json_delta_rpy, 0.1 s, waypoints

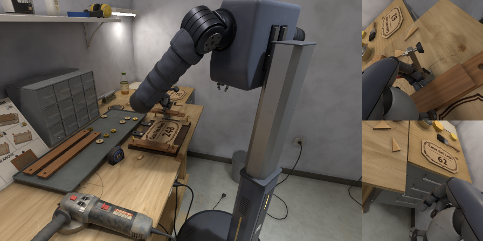R 453 -430 163, 0 0 -100, 98 20 0, 18, tips 15 24 125, 15 69 126, 6 44 74, -9 40 66, -21 39 60. L 517 21 92, 0 0 -100, -57 82 0, 38, tips 15 -20 124, 23 -73 125, 7 -73 125, -10 -43 56, -22 -41 51. Base. Camera -380 701 586, 66 -60 -45, -66 -75 4

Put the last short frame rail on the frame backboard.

{"right": {"position": {"x": -0.9, "y": -0.3, "z": 0.1}, "rotation": {"roll": -0.2, "pitch": 0.1, "yaw": 0.1}, "thumb": {"thumb_x": -0.2, "thumb_y": 0.4, "thumb_z": 0.0}, "index": {"index_x": -0.3, "index_y": -0.6, "index_z": -0.1}, "middle": {"middle_x": -0.1, "middle_y": 0.2, "middle_z": 0.3}, "little": {"little_x": 0.7, "little_y": 0.0, "little_z": -1.7}}, "left": {"position": {"x": -15.5, "y": -32.5, "z": -2.0}, "rotation": {"roll": 0.1, "pitch": 0.0, "yaw": 0.0}, "grip": 0.25, "thumb": {"thumb_x": 2.1, "thumb_y": -27.4, "thumb_z": -8.0}, "index": {"index_x": -1.3, "index_y": 14.6, "index_z": -3.2}, "middle": {"middle_x": -0.8, "middle_y": 14.7, "middle_z": -4.9}, "ring": {"ring_x": -0.1, "ring_y": -0.3, "ring_z": -0.2}, "little": {"little_x": 0.4, "little_y": 0.0, "little_z": 0.0}}}
